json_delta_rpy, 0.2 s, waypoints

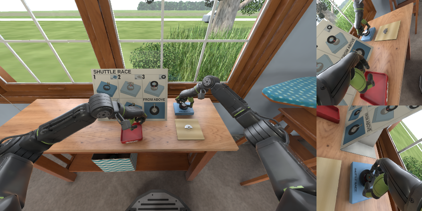R 612 -170 37, 1 0 -100, 49 87 0, 20, tips 17 22 106, 17 71 107, 6 44 75, -10 40 66, -22 39 60. L 421 95 81, 1 -1 -100, -72 70 -1, 7, tips 18 -31 107, 18 -63 108, 6 -44 74, -10 -40 66, -21 -39 60. Base. Camera 105 0 506, 74 0 -68, -1 -100 0

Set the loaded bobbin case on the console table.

{"right": {"position": {"x": 0.3, "y": 0.0, "z": -0.1}, "grip": 0.14, "thumb": {"thumb_x": 0.0, "thumb_y": 5.0, "thumb_z": 0.0}, "index": {"index_x": 0.0, "index_y": -4.0, "index_z": 0.0}, "middle": {"middle_x": 0.0, "middle_y": 0.0, "middle_z": 0.1}, "ring": {"ring_x": 0.0, "ring_y": 0.0, "ring_z": -0.2}, "little": {"little_x": 0.2, "little_y": 0.0, "little_z": 0.1}}, "left": {"position": {"x": 0.3, "y": 0.1, "z": -0.2}, "thumb": {"thumb_x": 0.0, "thumb_y": 0.1, "thumb_z": 0.0}, "index": {"index_x": 0.0, "index_y": -0.2, "index_z": 0.1}, "middle": {"middle_x": 0.0, "middle_y": 0.0, "middle_z": 0.1}, "ring": {"ring_x": 0.0, "ring_y": -0.1, "ring_z": 0.0}, "little": {"little_x": 0.2, "little_y": 0.0, "little_z": 0.1}}, "base": {"forward": -0.2, "left": -0.2, "turn_left": 0.0}}
